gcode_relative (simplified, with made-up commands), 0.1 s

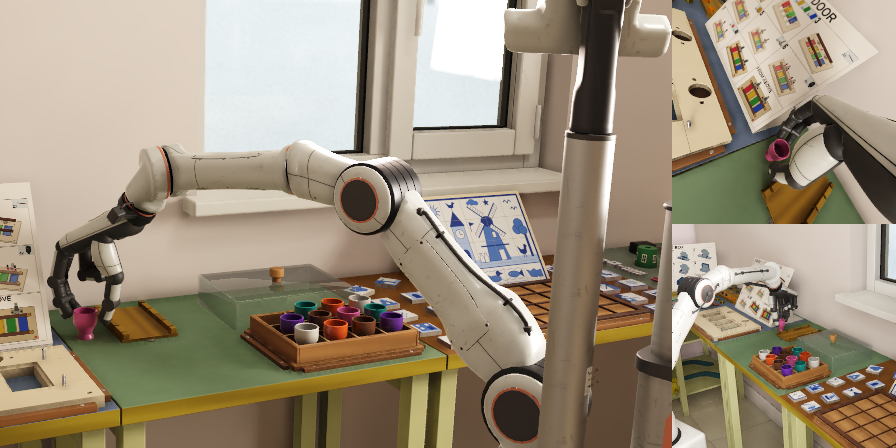R 859 145 832, 3 1 -100, 95 31 3, 48, tips 22 30 176, 33 100 178, 8 100 178, -14 57 94, -30 56 85. Base. Camera -564 1143 1382, 64 -74 -22, -75 -66 4

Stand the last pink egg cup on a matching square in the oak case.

G91 G1 X0.0 Y0.0 Z0.0 A0.0 B0.0 C0.0 S41.3
M100 (index) 0.0 -2.0 0.0
M100 (middle) 0.0 -2.0 0.0
